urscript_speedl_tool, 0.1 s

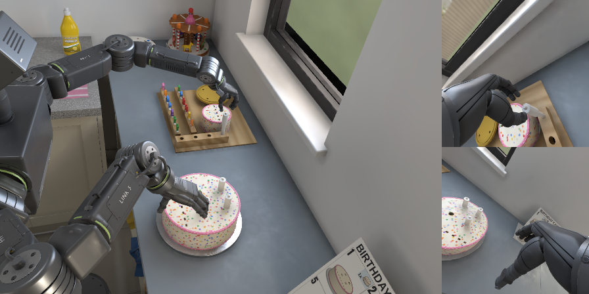R -2 727 580, 0 100 0, 99 0 16, 81, tips 13 -10 103, 18 89 104, 3 90 105, -11 90 102, -24 88 86. L 129 856 1174, 0 100 0, -85 0 -53, 31, tips 13 -17 104, 20 -61 105, 5 -61 105, -8 -34 55, -18 -32 50. Base. Camera 1909, 8 67 74, 99 -12 0

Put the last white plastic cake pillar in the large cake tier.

speedl(in_tool([0.000, 0.000, 0.000, 0.00, 0.00, 0.00]), a=5) # right
rq_move(0) # right
set_thumb([0.000, 0.000, 0.000]) # right
set_index([0.000, 0.000, 0.000]) # right
set_middle([0.000, 0.000, 0.000]) # right
set_ring([0.000, 0.000, 0.000]) # right
set_little([0.000, 0.000, 0.000]) # right
speedl(in_tool([0.007, -0.006, 0.061, 0.00, 0.00, 0.00]), a=5) # left
rq_move(162) # left
set_thumb([-0.002, -0.020, 0.000]) # left
set_index([0.001, 0.016, 0.001]) # left
set_middle([0.000, 0.016, 0.001]) # left
set_ring([0.000, 0.000, 0.000]) # left
set_little([0.000, 0.000, 0.000]) # left
set_base([0.000, 0.000, 0.00])
